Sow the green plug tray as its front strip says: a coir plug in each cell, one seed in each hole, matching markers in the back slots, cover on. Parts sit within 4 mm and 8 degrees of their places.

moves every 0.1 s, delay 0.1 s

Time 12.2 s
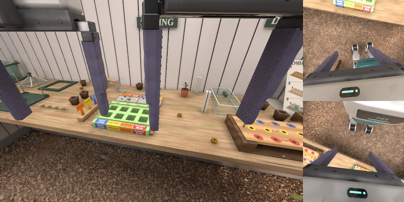C530 R517534288500600500400500490128e587483266 L459537297500600500600500510128e402487252 E495530

hold
R500498500 L500498500
R500494500e500494500 L500494500e500494500
R500489500e500488500 L500489500e500488500
R500483500e500482500 L500483500e500483500
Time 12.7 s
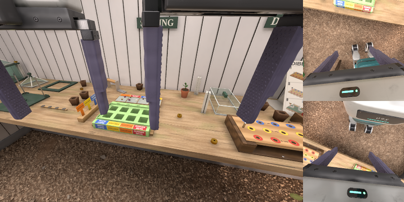C530 R517533288500600500400500490128e586483266 L459536297500600500600500510128e402487252 E495530

R500479500e500480500 L500479500e500480500
R500474500e499478500 L500474500e501478500
R500475500e499479500 L500475500e501478500
R500478500e500479500 L500478500e501479500
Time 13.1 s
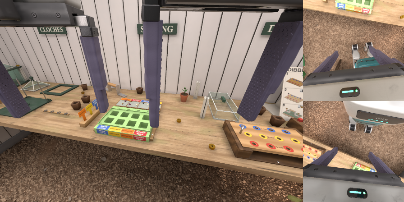C530 R517532288500600500400500490128e586483266 L459535298500600500600500510128e402487252 E495530

R500480500e500480500 L500480500e500479500
R500480500e500480500 L500480500e500479500
R500480500e500480500 L500480500e500480500
R500481500e500480500 L500481500e500480500
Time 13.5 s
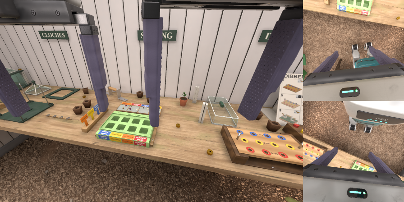C530 R517532288500600500400500490128e586484266 L459535297500600500600500510128e402488252 E495530

R500480500e500480500 L500480500e500480500
R500481500e500480500 L500481500e500480500
R500481500e500480500 L500481500e500480500
R500481500e500480500 L500481500e499480500
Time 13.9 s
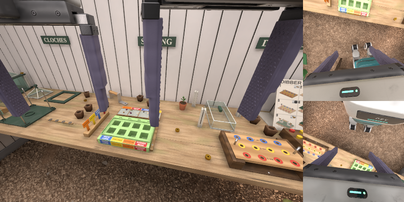C530 R517532288500600500400500490128e586484266 L459535298500600500600500510128e402488252 E495530

R500479500e500480500 L500479500e500480500
R500479500e500480500 L500479500e500480500
R500481500e500480500 L500481500e500480500
R500481500e500480500 L500481500e500480500
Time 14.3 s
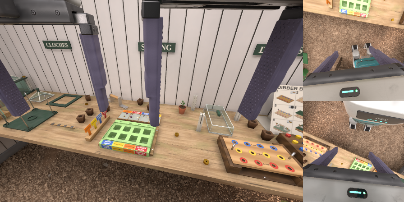C530 R517532288500600500400500490128e586483266 L459535298500600500600500510128e402486252 E495530

R500481500e500480500 L500481500e499480500
R500484500e501480501 L500484500e498481500
R500490500e502485501 L500490500e498485500
Re501493500 L500496500
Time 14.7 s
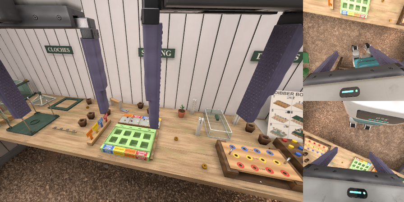C530 R517533288500600500400500490128e586484266 L459536297500600500600500510128e402488252 E495530

hold
hold
hold
hold
R506507501500502500497 L495506498500498500497
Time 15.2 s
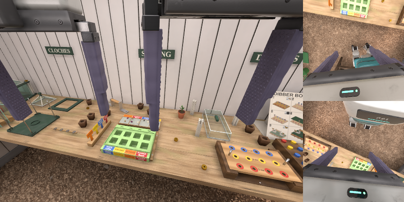C530 R517534288500600500400500490128e587483266 L459537297500600500600500510128e402487252 E495530

R515517502500506500489 L489515496500495500489
R526530504500510500500 L479528493500490500500
R534539505500513500480 L472538491500487500481
R539545505500515500500e539528501 L468543489500485500500e464526490
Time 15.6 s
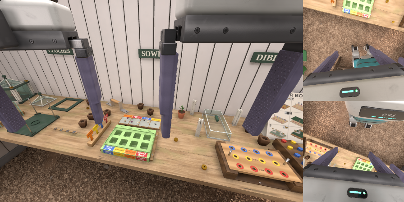C530 R523541289500600500400500499117e593486266 L454544296500600500598500518128e396490250 E495530

R540546505500515500492 L467545488500484500486
R540546506500515500500 L466545488500484500500
R540546506500515499492 L467545488500485500492
R539546505500515499500 L467545488499485500500
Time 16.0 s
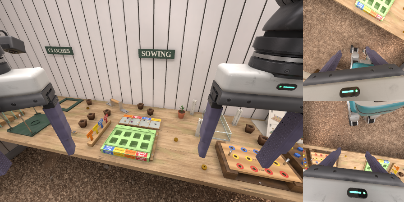C530 R540562291499600500402499521100e611500265 L440563291500600500591499540100e381502244 E495530

R539546506500515499491e532543491 L466545488499485501491e472543486
R540546506500516499500e530546487 L467545488500485501500e474546484
R540546506500516499492e527548483 L467544489500485501493e477545478
R539545505501515499500e524549480 L467543488500485501500e482546474
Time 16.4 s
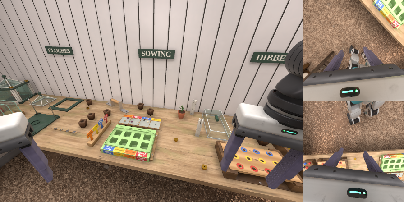C530 R557582294499600499410500544083e625519261 L425583285501600500580500560083e368520236 E495530

R537543505501514499497e519547478 L469541489500486501496e487544473
R529533504500511499500 L477531492500489501500e492531478
R520522503500507499500 L485520495500493501500e496520486
R511510502 L492510498
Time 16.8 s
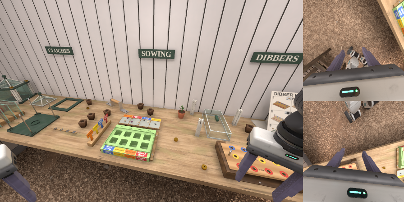C530 R573601296499600500422500562072e634540251 L412602281500600500565500576072e362540224 E495530

L497503499500499500500
hold
hold
hold
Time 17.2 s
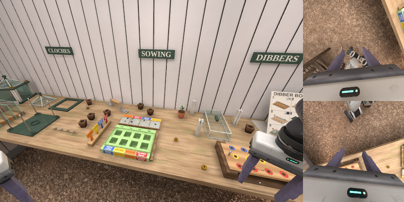C530 R575603296500600500422500563072e634540250 L411603280500600500563500577072e362541223 E495530

hold
E503508
E510528
E518552
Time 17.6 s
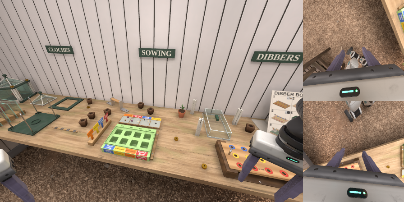C532 R576602295500600500423500564072e635540248 L411603281500600500565500576072e362541225 E495532

E521563
E517552
hold
hold
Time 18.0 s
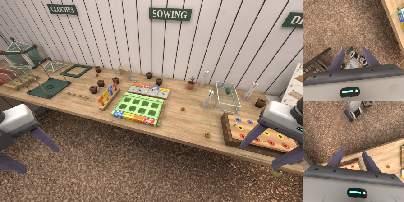C545 R581598290500600500428500570072e635535239 L415598289500600500570500571072e362536236 E500545

hold
hold
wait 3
B504500502
B514500507
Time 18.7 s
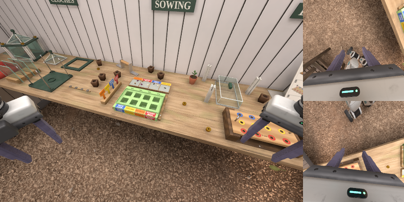C546 R581598290500600500429500570072e635535239 L416598289500600500570500571072e361536237 E500546

B527500513
R500501503 B539501519
B549501525
R499501501 B557501529
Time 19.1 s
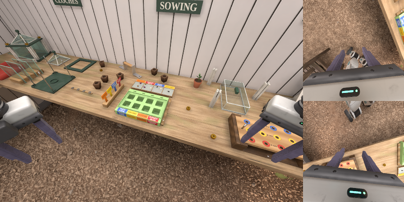C546 R581598290500600500429500570072e635535243 L416598289500600500570500571072e361536239 E500546

B562502530
B562502530
B560502530
B554501528
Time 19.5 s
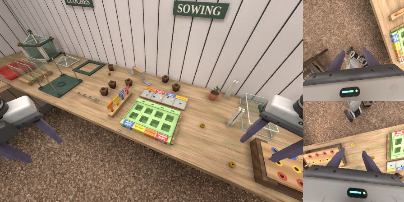C546 R581598290500600500429500570072e635535243 L416598289500600500570500571072e361536238 E500546

B546501524
B536501518
B524501512
B511500505
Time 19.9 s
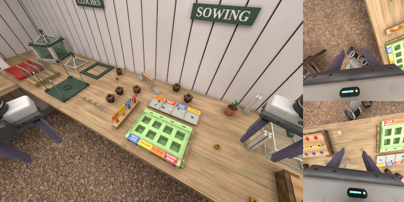C546 R581598290500600500429500570072e635535239 L416598289500600500570500571072e361536237 E500546

hold
R501499498
hold
hold
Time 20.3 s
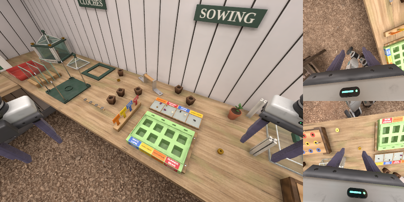C546 R581598290500600500429500570072e635535239 L416598289500600500570500571072e361536237 E500546

hold
R500500500
hold
hold
R498502510499506501500 L502502511501503501500
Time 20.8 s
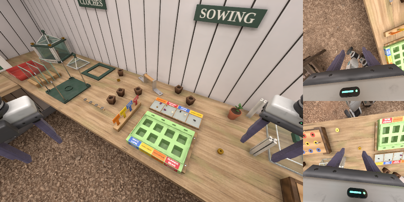C546 R581598290500600500429500570072e635535239 L416598289500600500570500571072e362536237 E500546

R494505523499514502500 L505505524502507501500
R490508541498523503500e489481536 L508508542502512502500
R487510553498531504500 L510511556503517503500
R484512560498535505500 L512512562504519503500
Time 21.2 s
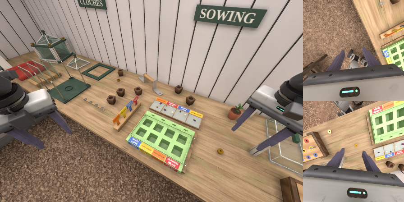C546 R577601306496600497455500589072e631528253 L419601306497600503582500558072e366527252 E500546

R484512562499536505500 L513512564506519503500e525484546
R484512563500536506500 L513511564506519502500e526489542
R485511564501536506500 L513511564506519502500e527497540
R485511564502537505500 L514512565506519501500e527503537
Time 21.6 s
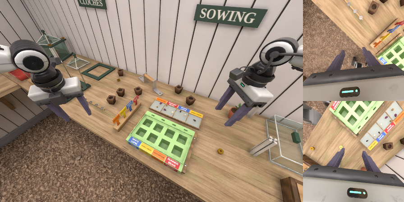C546 R570606333487599500508501600072e620524272 L424607334495599511595501532072e378523272 E500546

R485512564503537505500 L514512565507519501500e528505534
R485512565504536505500 L513511565507519501500e529510532
R486511565505536505500 L514511565507520500500e530514530
R487511565505536504500 L514512564507519500500e533519530
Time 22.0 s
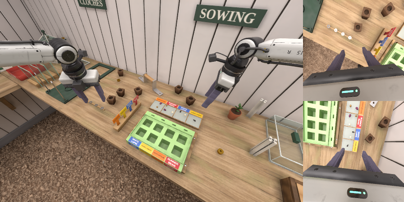C546 R564611357483598509553501585072e609526284 L430611358498598519600500508072e388525284 E500546

R488514562505535504500 L513514561507518500500e534523527
R491524548505527503500 L511524548505514499500e531525521
R494533532504518501500 L507534532504510499500
R498531516502509500500 L503531516
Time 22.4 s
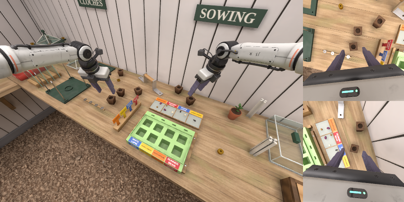C546 R559622381486596522586501551072e591535298 L435622382505597526598500482072e405538297 E500546

R500522505501503500500 L500522506
R501510501 L499510501
hold
R501500500501500500500
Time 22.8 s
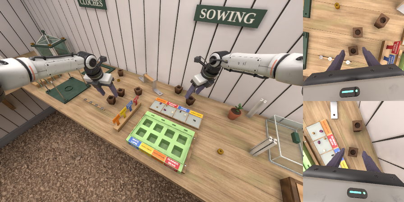C546 R558628383487596523587500549072e589539299 L436628384505596527598500481072e407542298 E500546

hold
hold
hold
R500504499500500500496 L499504500500500500496
R501508499500501500492 L499509499500500500492
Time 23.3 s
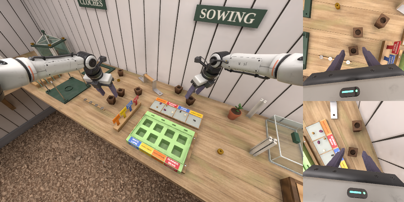C546 R559628383486596524587500549072e589539299 L435628384505596527598500481072e407542298 E500546

R501514498 L499514499
R501517499500501500500 L499517500
R500515499 L500515500
R500510500 L500509500
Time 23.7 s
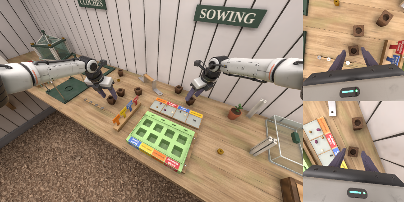C546 R559634382487596524588500548064e589542299 L435635383505596527598500481064e408546298 E500546

L500504500
L500501500
hold
R500500500500500500476 L500500500500500500476
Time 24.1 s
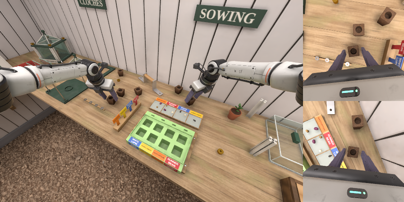C546 R559636382487596524588500548064e588543299 L435636383505596527598500481064e408547298 E500546

hold
L500500500
hold
hold
hold
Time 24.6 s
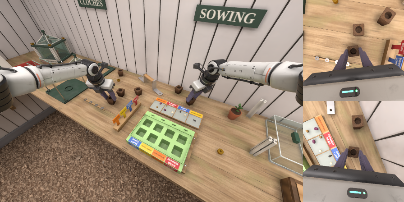C546 R559636382487596524588500548043e588543299 L435636383505596527598500481043e408547298 E500546

hold
R500500500500500500495 L500500500500500500495
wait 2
R500495500 L500493500
R500487500 L500484500
R500469500 L500464500
R499453498 L500447498e491468495
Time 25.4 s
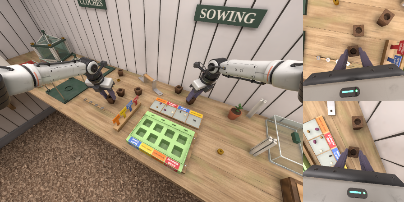C546 R559632382487596524588500548043e590539298 L435631383505596527598500481043e406543297 E500546

R497445493500498500500e510465492 L497440488499500500500e485462491
R495448484499496500500 L495446475497500501500
R488463468499492500500 L491461459496500501500
R482480454500489500500 L488476445495500501500
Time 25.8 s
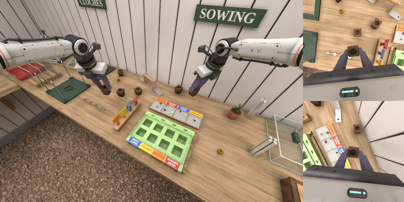C546 R557610377486596524586500551043e597525293 L434607376504597526598501481043e396528291 E500546

R479492447500487500500 L487485437494500501500e462485466
R478497444499486500500 L487488436493500501500e466488465
R478501444499486500500 L487490436493500501500e469491464
R478501444499486500500 L486491436493500501500
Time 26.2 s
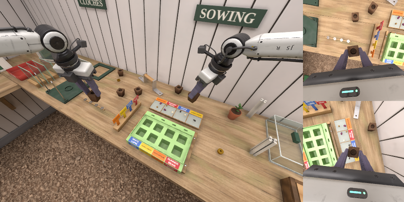C546 R548606354482596521574499567043e607518284 L428600349503598519598501481043e380522275 E500546

R478501443499485500500e516501485 L486490436493500501500
R479502444499486500500e515505487 L487490436493500501500
R480506447499487501500e510504491 L487490435493500501500
R481512452499487501500 L487490436493500501500
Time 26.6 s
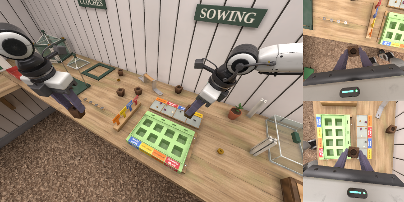C546 R539607330478596517558499581043e613519278 L422595322502599511598500481043e369524257 E500546

R486524467499491500500 L486490436493500501500
R493534482499495500500e497517509 L487490440494500501500
R497530493e501522507 L490493453495500501500
R500519498 L494495469495500501500
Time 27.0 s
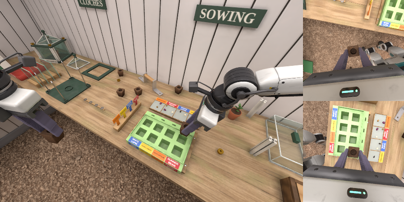C546 R534618317476596513548500588043e614525280 L417591295501600504598500481043e362533240 E500546

R501509501 L497498484
R500503501
hold
hold
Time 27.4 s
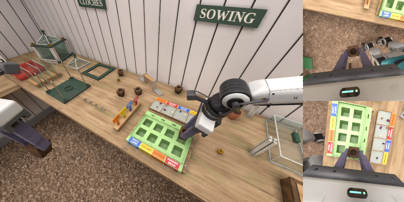C546 R534621317476596514549500587043e614527280 L416590289500600500598500481043e362534238 E500546

hold
R500504500
R499509500
R499517499
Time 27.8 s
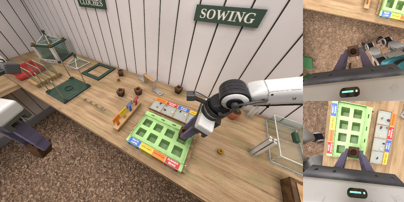C546 R534623317476596514548500587043e613528281 L416590289500600500598500481043e362534239 E500546

R500523499
R500524500
R500520500
R500513500e501513501
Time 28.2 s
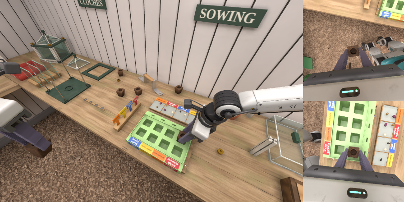C546 R534632317476596513549500587043e612531283 L416590289500600500598500481043e362534239 E500546

R500507500500500500510e503512499
R500502500500500500505e502507499 L500499500
hold
hold
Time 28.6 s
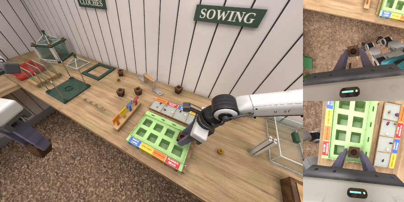C546 R534634317476596513548500587053e612536283 L416590289500600500598500481043e362534239 E500546

hold
hold
R500500500
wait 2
R500497500496500493500
R500493500492500486500
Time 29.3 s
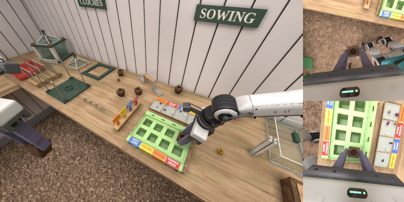C546 R534634317480597511549500587048e610535285 L416590289500600500598500481043e362534239 E500546

R499491501491500484500
R500491500492500485500
R500494499495500491500
hold
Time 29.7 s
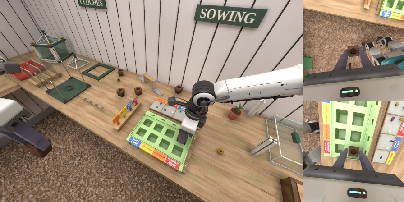C546 R534631317500600500548500587048e598530294 L416590289500600500598500481043e362534239 E500546

hold
R501500500500500500479
hold
R500500501
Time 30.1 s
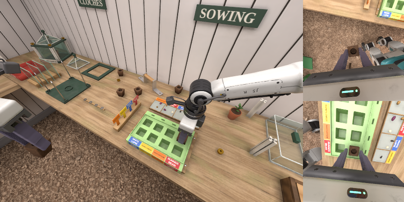C546 R534631317500600500548500587045e598530294 L416590289500600500598500481043e362534239 E500546

hold
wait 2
R500501499
R500503499
R500505500
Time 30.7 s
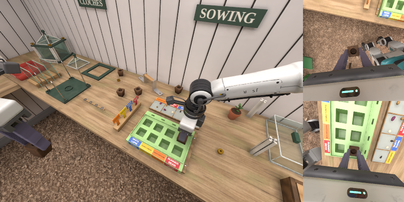C546 R534631317500600500548500587027e597531294 L416590289500600500598500481043e362534239 E500546

R500509501
R500512500
R500512500
R500514500
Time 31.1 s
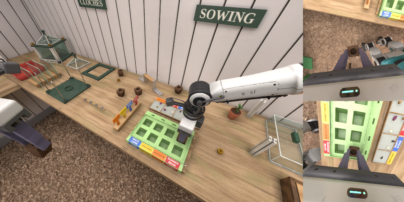C546 R534633317500600500548500587028e597532295 L416590290500600500598500481043e362534239 E500546

hold
hold
R500513500
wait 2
R500507500
R500499500
R500477500e504484495
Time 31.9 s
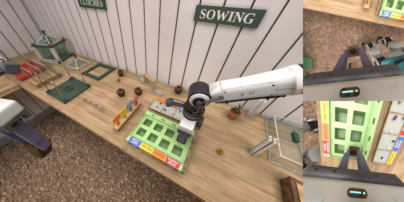C546 R534633317500600500548500587028e597532295 L416590290500600500598500481043e362534239 E500546

R501452500
R507442498500502500500
R516446496500506500504
R534462494501511501500
